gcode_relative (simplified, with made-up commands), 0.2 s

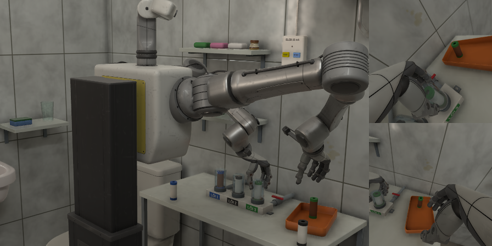R 454 -344 997, 7 38 -92, 99 -11 3, 58, tips 13 14 134, 25 88 135, 6 88 135, -11 88 132. L 554 -83 881, 0 1 -100, -95 32 1, 43, tips 14 -21 134, 25 -80 135, 6 -81 136, -11 -75 131. Base. Camera -857 -1099 1458, 69 70 -19, 71 -70 1

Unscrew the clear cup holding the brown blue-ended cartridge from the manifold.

T1 G91 G1 X0.0 Y0.4 Z0.1 A0.0 B0.0 C0.0 S58.0
T2 G91 G1 X0.6 Y0.5 Z0.0 A0.0 B0.0 C-17.3 S28.7
